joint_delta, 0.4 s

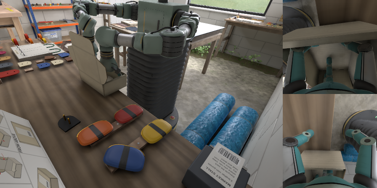R joints 95 27 -100 102 -123 103 69, 491 -120 832, 3 -9 -100, -89 44 -7, 111, tips 0 -55 147, 48 27 147, -71 40 142. L joints 88 26 -93 95 -124 103 64, 510 94 817, 0 -2 -100, 90 44 0, 67, tips 0 41 147, 31 -22 146, -39 -25 147. Torso joints 262. Base. Camera 866 664 1242, -59 -55 -59, -71 70 6

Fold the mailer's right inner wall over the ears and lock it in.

R524497479572426502556473t500499500i502501500m540478502 L481507497502494485504517t500503501i526489502m503505500 B500500500
